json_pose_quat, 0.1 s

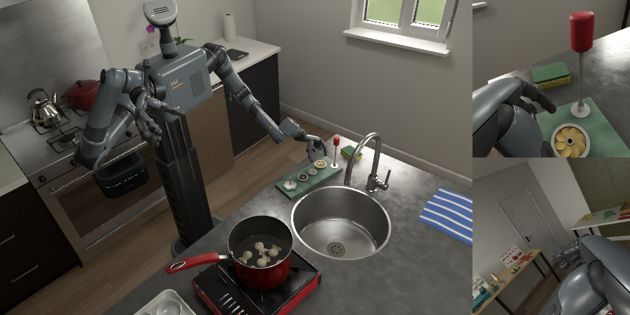R 511 -382 1584, 89 25 -37, 29 -96 5, 96, tips 17 -13 122, 29 106 123, 6 107 125, -18 107 121. L 550 369 981, 42 -15 -89, -25 -97 5, 44, tips 17 -5 124, 27 -87 125, 6 -44 75, -13 -40 67. Base. Camera 1239 -839 2100, -57 54 -62, 75 66 -11
{"right": {"position": [0.511, -0.382, 1.584], "rotation": [0.061, -0.818, -0.134, -0.556], "gripper": 0.096, "thumb": [0.017, -0.013, 0.122], "index": [0.029, 0.106, 0.123], "middle": [0.006, 0.107, 0.125], "ring": [-0.018, 0.107, 0.121]}, "left": {"position": [0.550, 0.369, 0.981], "rotation": [0.053, 0.966, -0.118, 0.223], "gripper": 0.044, "thumb": [0.017, -0.005, 0.124], "index": [0.027, -0.087, 0.125], "middle": [0.006, -0.044, 0.075], "ring": [-0.013, -0.040, 0.067]}, "base": [0.000, 0.000, 0.000]}

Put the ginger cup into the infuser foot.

{"right": {"position": [0.512, -0.382, 1.584]}, "left": {"position": [0.559, 0.366, 0.959], "gripper": 0.043, "index": [0.027, -0.085, 0.125], "middle": [0.006, -0.044, 0.074], "ring": [-0.013, -0.040, 0.066]}}
